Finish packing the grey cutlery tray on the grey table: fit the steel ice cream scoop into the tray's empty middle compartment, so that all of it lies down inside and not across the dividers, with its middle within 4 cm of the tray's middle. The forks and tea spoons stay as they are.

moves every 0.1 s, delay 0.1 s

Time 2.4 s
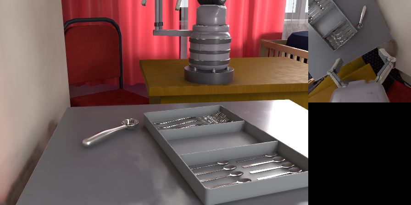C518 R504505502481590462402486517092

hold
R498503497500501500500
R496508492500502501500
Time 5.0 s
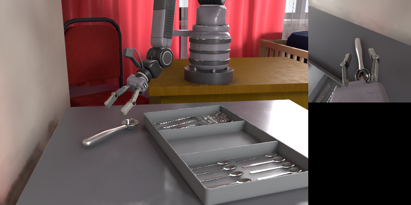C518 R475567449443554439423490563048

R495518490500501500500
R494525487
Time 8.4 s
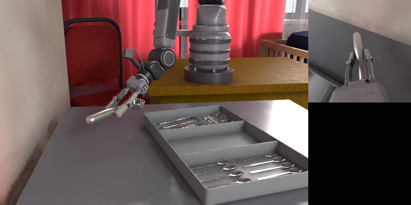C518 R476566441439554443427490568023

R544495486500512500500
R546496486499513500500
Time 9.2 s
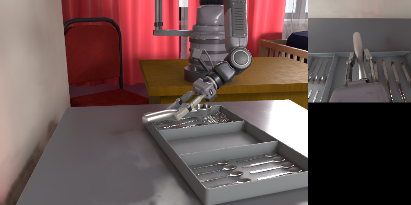C518 R513564430423553465455492589023

R539509492500510499500
R529514495499507499500
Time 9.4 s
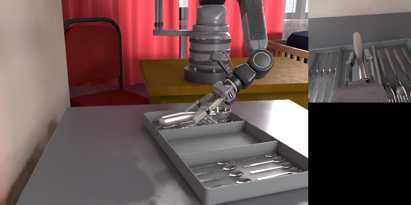C518 R524565427420553472462492592023

R520519497499504500500
R510523499500502500500
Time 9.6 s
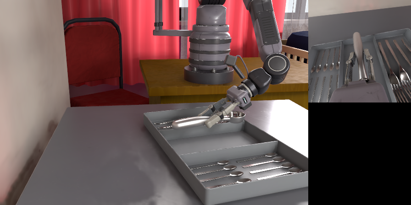C518 R533568425419554478470493595023

R503524500
R500520500
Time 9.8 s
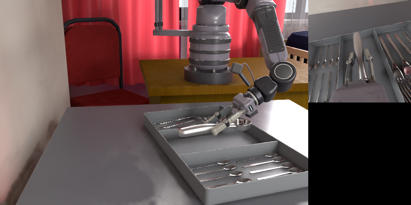C518 R535573425418554480471493596023

R500515500
R500510500
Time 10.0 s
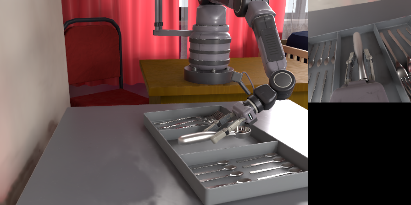C518 R535578425418554480471493596023

R500507500
hold
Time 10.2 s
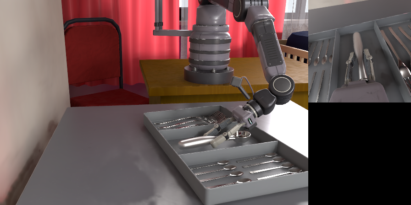C518 R535580425418554480471493596023

hold
hold
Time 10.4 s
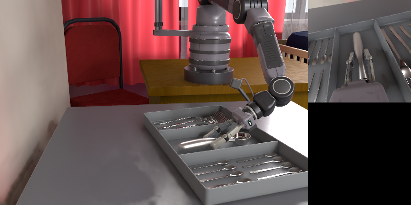C518 R535581425419554480471493596023

R500500500500500500516
hold
hold
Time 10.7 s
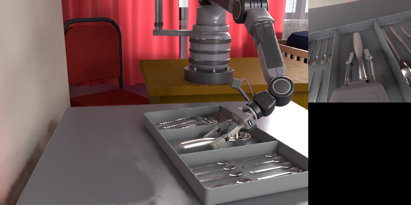C518 R535581425419554480471493596024

hold
hold
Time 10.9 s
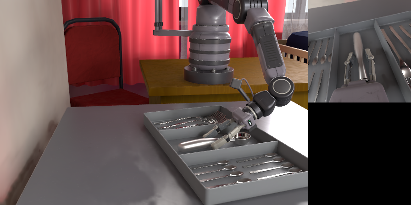C518 R535581425419554480471493596035

hold
R500496500
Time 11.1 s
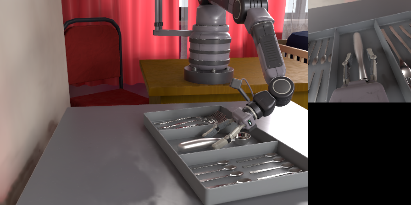C518 R535581425419554480471493596040

R500489499
R501478499
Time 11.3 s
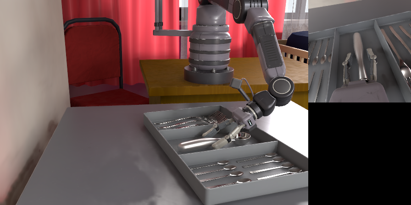C518 R535580425419554480471493596040

R504467500
R507460502500500500540
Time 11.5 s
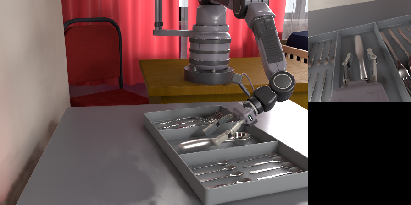C518 R535576425419554480471493596040

R510460504500501500540
R511465504500501500540
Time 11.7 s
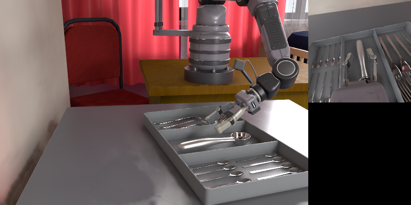C518 R537567425419554479471493595040

R510475504500500500540
R507485503500500500540
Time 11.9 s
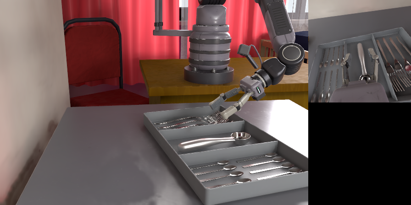C518 R539560426419554480472493596051

R503494501500500500533
hold
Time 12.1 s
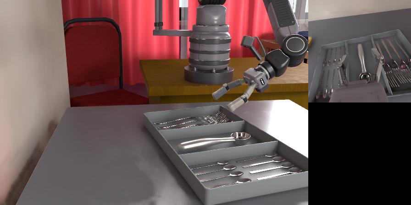C518 R541556427419554480472493596067

hold
R500500500
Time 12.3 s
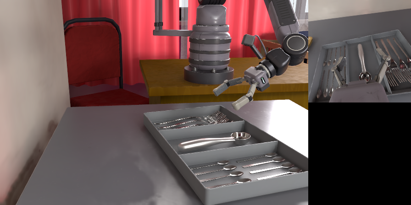C518 R541556427419554480472493596085

hold
hold
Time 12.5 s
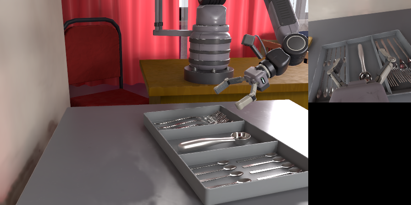C518 R541556427419554480472493596092

hold
hold
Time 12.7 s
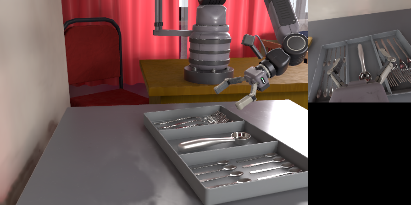C518 R541556427419554480472493596092

hold
hold
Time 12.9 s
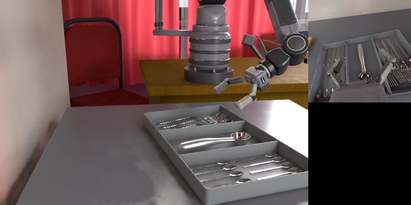C518 R541556427419554480472493596092

hold
hold
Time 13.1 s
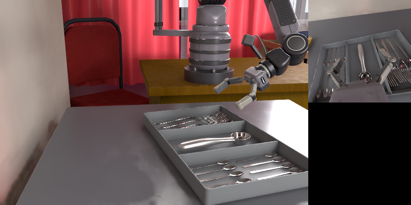C518 R541556427419554480472493596092

hold
hold
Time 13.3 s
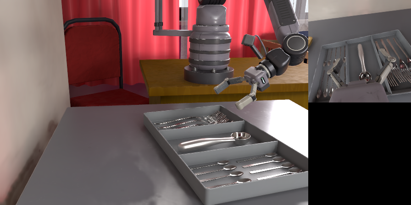C518 R541556427419554480472493596092

done
